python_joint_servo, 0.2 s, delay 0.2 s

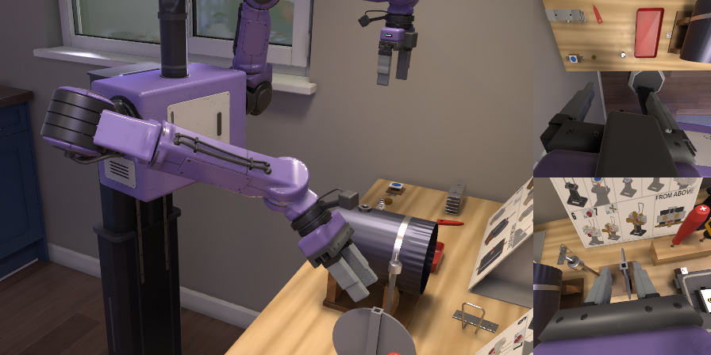R joints 119 39 52 103 51 48 57, 643 -146 191, 69 14 -71, 20 -98 0, 39. L joints 169 -14 -43 98 50 -102 -12, 392 420 417, 0 0 -100, 0 -100 0, 94. Torso joints 756. Base. Camera 983 -859 686, -56 74 -37, 79 62 3
right.servo_j([2.083, 0.681, 0.911, 1.802, 0.896, 0.830, 0.990])
right.gripper.move(0.039)
left.servo_j([2.957, -0.253, -0.755, 1.705, 0.866, -1.782, -0.212])
left.gripper.move(0.094)
torso.move(0.756)
base.move(0.000, 0.000, 0.000)

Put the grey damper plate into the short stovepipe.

right.servo_j([1.923, 0.640, 0.898, 1.728, 0.720, 0.763, 1.143])
